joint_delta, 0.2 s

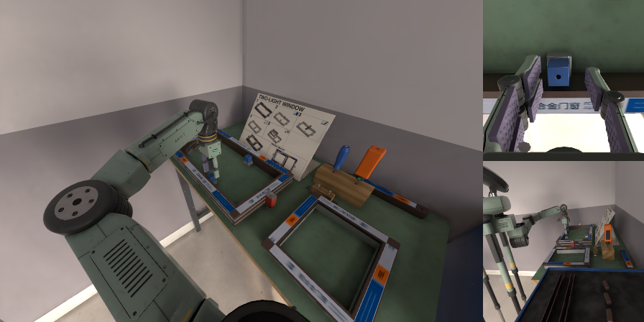R joints -81 100 80 91 -100 -100 19, 669 308 74, 0 0 -100, -51 -86 0, 46. Torso joints 613. Base. Camera 238 29 506, 75 27 -61, 33 -94 0

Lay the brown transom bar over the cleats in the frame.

R491517477571469492481506 B500500500
